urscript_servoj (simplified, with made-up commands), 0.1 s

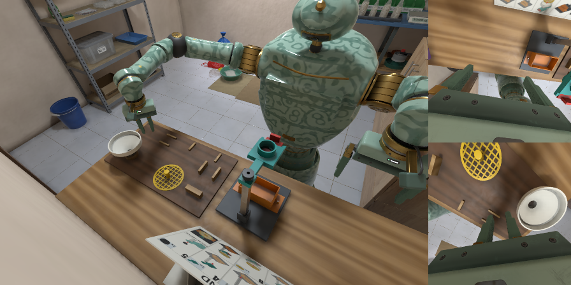R joints 133 60 -121 80 -108 105 -71, 562 -448 173, 0 1 -100, 81 -58 0, 26. L joints 149 51 -112 105 159 -119 91, 480 264 301, 0 0 -100, 0 -100 0, 110. Torso joints 195. Base. Camera 869 161 719, -52 -45 -72, -60 80 -7
right: servoj([2.3293, 1.0498, -2.1122, 1.3977, -1.8871, 1.8254, -1.2472])
right: rq_move(195)
left: servoj([2.5962, 0.8907, -1.9463, 1.8326, 2.7773, -2.0750, 1.5857])
left: rq_move(0)
set_torso([0.195])
set_base([0.000, 0.000, 0.0000])

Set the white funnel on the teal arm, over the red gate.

right: servoj([2.2813, 1.0277, -2.1185, 1.2279, -1.8738, 1.8070, -1.3321])
set_base([0.000, 0.000, -0.0002])
